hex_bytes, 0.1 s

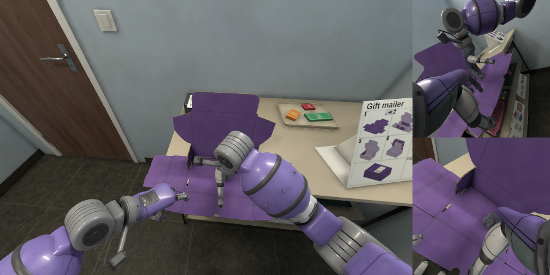R 50 501 256, -4 92 -39, 9 39 92, 96, tips 17 -31 114, 21 109 123, 4 104 123, -12 107 122. L -95 493 192, 21 95 23, -76 31 -57, 43, tips 20 -5 123, 21 -85 125, 5 -40 64, -10 -38 59. Base. Camera 1358, 0 71 70, 100 0 0

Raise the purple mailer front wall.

8008008008008008000008008008007FA7D680E8047E080B8008008008508CA7C68737DB8428DD800800800800800800800800800800800800800800800
